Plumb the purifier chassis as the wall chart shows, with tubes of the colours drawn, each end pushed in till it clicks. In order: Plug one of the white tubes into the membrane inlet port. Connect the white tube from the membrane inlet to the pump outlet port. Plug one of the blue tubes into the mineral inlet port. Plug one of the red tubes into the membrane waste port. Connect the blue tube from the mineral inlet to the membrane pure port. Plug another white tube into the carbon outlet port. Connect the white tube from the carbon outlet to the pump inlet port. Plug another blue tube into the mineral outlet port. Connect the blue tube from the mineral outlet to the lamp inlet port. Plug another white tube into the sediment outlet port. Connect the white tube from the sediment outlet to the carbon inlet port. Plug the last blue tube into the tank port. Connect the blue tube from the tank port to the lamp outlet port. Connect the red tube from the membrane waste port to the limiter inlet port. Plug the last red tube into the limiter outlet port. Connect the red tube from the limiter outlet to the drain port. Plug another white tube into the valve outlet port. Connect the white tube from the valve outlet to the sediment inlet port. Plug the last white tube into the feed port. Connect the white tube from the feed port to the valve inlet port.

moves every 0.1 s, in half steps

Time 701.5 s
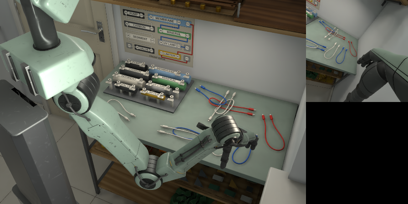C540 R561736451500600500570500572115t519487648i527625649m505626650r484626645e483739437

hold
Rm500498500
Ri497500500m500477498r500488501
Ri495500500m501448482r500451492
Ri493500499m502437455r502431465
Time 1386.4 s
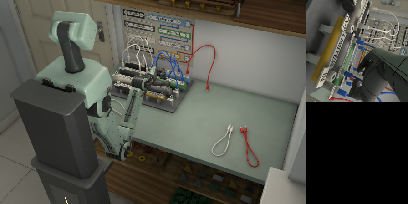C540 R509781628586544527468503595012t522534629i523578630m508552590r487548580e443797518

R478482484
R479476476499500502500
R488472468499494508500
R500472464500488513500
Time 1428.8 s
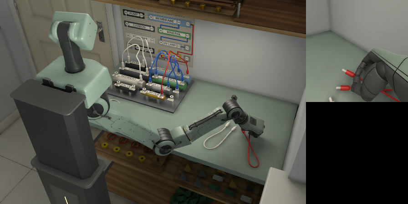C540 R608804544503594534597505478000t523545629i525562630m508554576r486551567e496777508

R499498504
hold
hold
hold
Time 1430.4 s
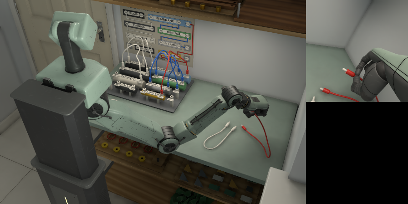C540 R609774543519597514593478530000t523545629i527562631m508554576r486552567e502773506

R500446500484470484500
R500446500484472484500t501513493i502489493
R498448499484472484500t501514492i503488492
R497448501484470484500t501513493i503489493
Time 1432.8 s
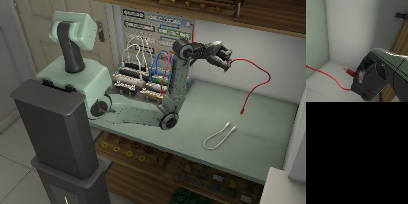C540 R575712558583546469534501594000t523545629i525562630m508554576r486552567e499763534

R409502536494520485500
R402504538494518485500
R400508538494514487500
R400510538495512490500
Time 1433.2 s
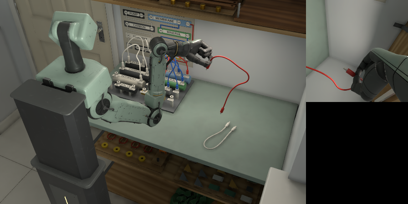C540 R554712566583536457546500589000t523545629i525562630m508554576r486552567e481770547

R403512536495510490500
R405516537494506492500
R404516539496506492500
R404516539498506495500
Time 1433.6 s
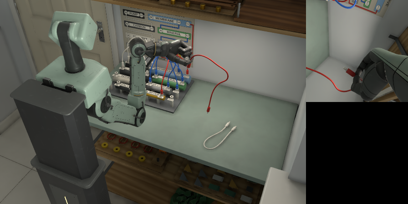C540 R533715573583529452550499587000t523545629i525562630m508554576r486552567e461776552

R405518542497504497500
R407520544497504497500
R409520545497506497500
R410520547499508497500
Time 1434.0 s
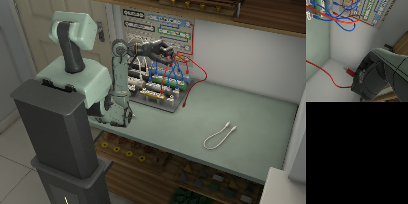C540 R512719583582526450552500585000t523545629i525562630m508554576r486552567e444779554

R411520550499508497500
R412520552499508497500
R414520553500510500500
R416522554500510500500
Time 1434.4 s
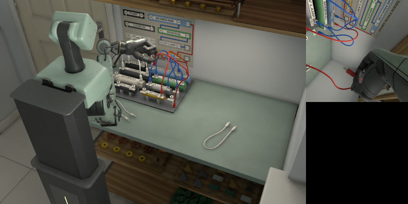C540 R493723594579524444558499582000t523545629i525562630m508554576r486552567e431778556

R425522552500510500500i505478484
R433520549499510502500
R445516544499508502500
R457516538
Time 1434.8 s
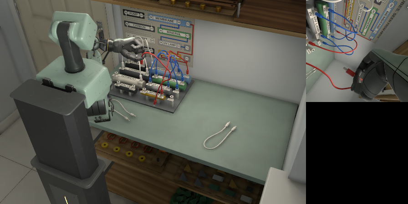C540 R477728604575524439563500577000t523545629i525562630m508554576r486552567e423775560

R471516528500504500500
R482512521
R492506512t502521487i504481487m500500499r500500499
Rt501517490i503484490m500500498r500501498
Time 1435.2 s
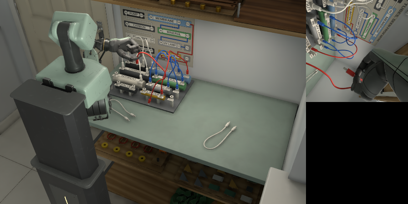C540 R473730609574524437565500576000t523545629i525562630m508554575r486552567e421773562

Rt500513493i502488493
Rt500512493i502489493
R500500500m500500501r500499501
Rt500513493
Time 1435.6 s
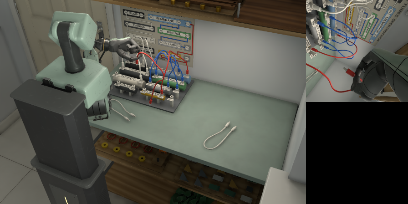C540 R473730609574524437565500576000t524545630i526562631m508554574r487552566e421773562

hold
Rm500500501
hold
hold
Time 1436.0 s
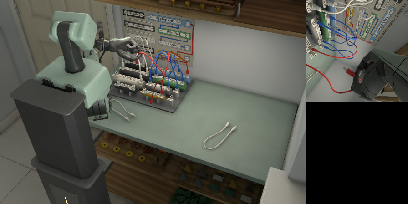C540 R473730609574524437565500576000t523545630i526562631m508554575r487552567e421773562

hold
hold
hold
hold
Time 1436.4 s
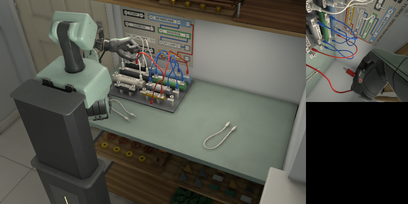C540 R473730609574524437565500576000t523545630i526562631m508554575r487552567e421773562

hold
hold
hold
R508508494499500502500
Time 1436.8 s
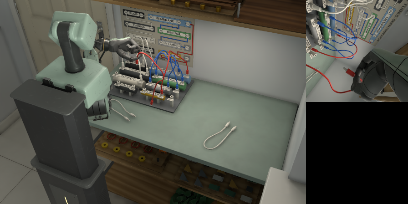C540 R473730609574524437565500576000t523545630i526562631m508554575r487552567e421773562

R517516487
R523524482501498504500
R524534481501496504500
R522546484500496506500
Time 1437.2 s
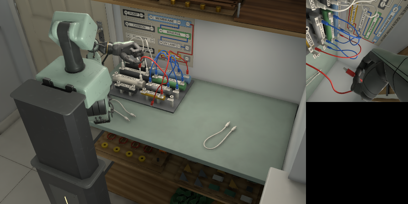C540 R477736606574526438563501577000t523545630i526562631m508554575r487552567e423777558

R518558489499494510500
R513566500498492512500
R507570511498492512500t501514492i502488492
R503570522499492515500
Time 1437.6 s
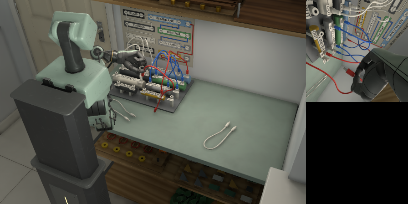C540 R480750606575531442559508580000t524545630i526562631m508554575r487552567e426782551

R502566532499492516500t501516491i503485491
R501560540499492515500t501519489i503483489
R501556545499490515500t502521487i504482487
R503550546499492515500t503523485i505480485
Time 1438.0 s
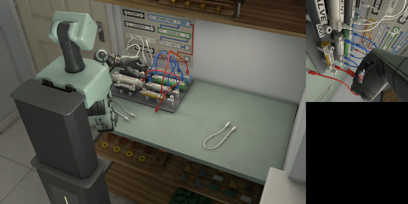C540 R480764615575539446553515584000t523545629i525562631m508554575r487552567e428783550

R505546542501494511500t503525483i505478483
R503542533501494509500
R502536524500494506500t503525484
R502528513
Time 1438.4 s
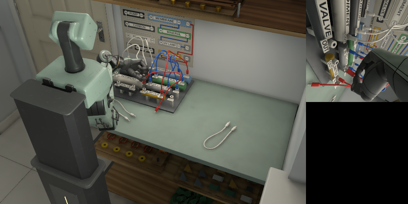C540 R481774622574543448549519585000t523545629i525562630m508554575r487552567e429782552

R502522507t503523485i505479485
R501512503t502521487i504481487
Rt501517490i503485490m500500499r500501499
R500500500t500513493i502488493m500500498
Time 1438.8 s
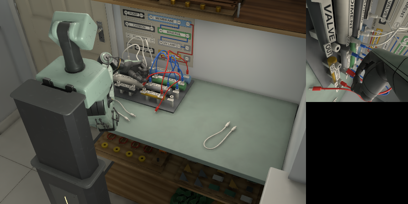C540 R481777623574543449548519586000t523545629i526562630m508554575r486552567e430783551

Ri502489493m500500499
Rr500500501
R500500500501498492500t500513493m500500501
R500502500500498481500r500499501
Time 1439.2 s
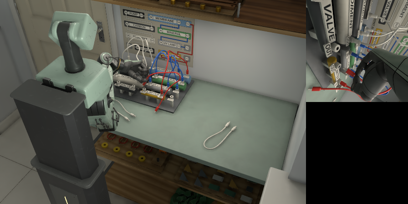C540 R481777623575542449548518586000t524545630i526562631m508554574r486553567e429783550

R499504497500500477500t500514492i502487492m500500501
R499504497500500475500t500513493i502488493
R500504500501498477500
R500502500500498483500
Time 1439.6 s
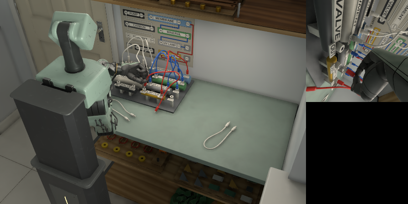C540 R482777623582528450550509586000t523545630i525562631m508554575r487552567e427786546

R501502498499500491500
hold
R500500500
hold
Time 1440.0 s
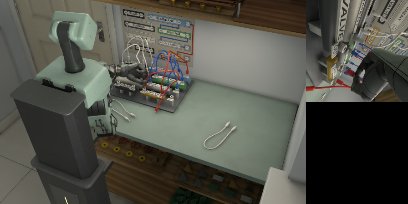C540 R482777623583525450550507586000t523545630i525562631m508554575r487552567e427786545

hold
hold
hold
R501498498
hold
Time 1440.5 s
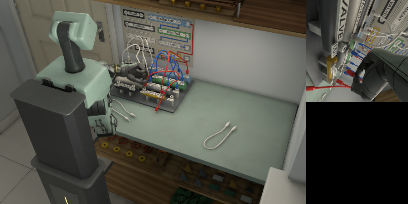C540 R482777623583525450550507586000t523545630i525562631m508554575r487552567e427786545

hold
hold
R494502500504500508500
R489504501506500515500
R494504500505498516500
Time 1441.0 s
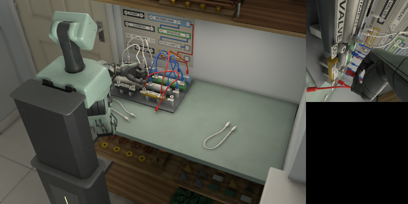C540 R480778623581530450550508586000t523545630i525562631m508554575r487552567e427786546

R501504498504498514500
R503506497503500510500
R503506499
R502506501
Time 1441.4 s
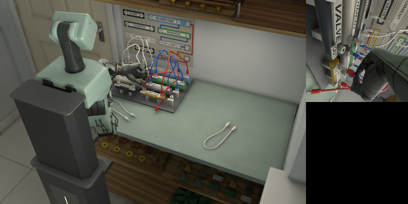C540 R481779622579537452549510587000t523545630i525562631m508554575r487552567e428786546

R502506501
R504504499
R507502498
R507502498
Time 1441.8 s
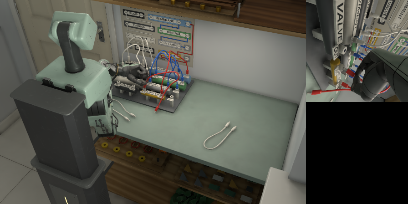C540 R481780622579537452549510587000t523545630i525562631m508554575r487552567e428786545

R507502498
R505502498
R503502497
R503502499
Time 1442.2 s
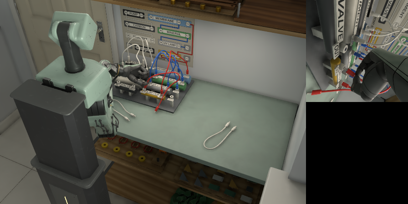C540 R482781622579537452549510587000t523545630i525562631m508554575r487552567e429787545

R500502500
hold
hold
hold
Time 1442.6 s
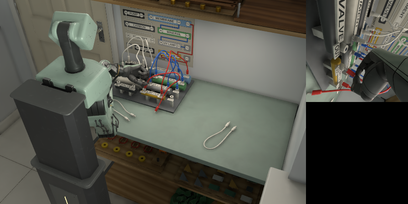C540 R482781622579537452549510587000t523545630i525562631m508554575r487552567e429787545

hold
hold
hold
hold
